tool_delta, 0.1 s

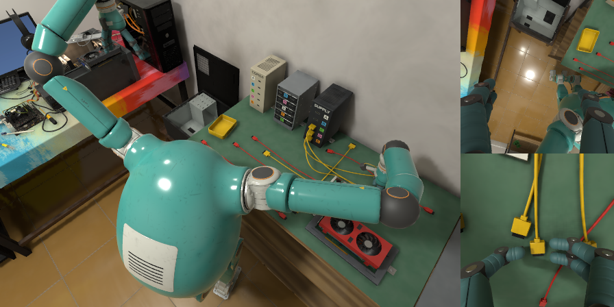R 522 909 510, 11 99 -5, 46 -1 89, 34, tips 0 -26 129, 12 25 130, -12 25 130. L -401 502 867, 0 100 0, 91 0 -41, 126, tips 0 75 145, 12 -74 147, -12 -74 147. Base. Camera 1722, -3 79 62, 100 4 0

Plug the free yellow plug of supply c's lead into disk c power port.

R503500510500500498499t500500500i500500500m500501500 L500500500 B500500500
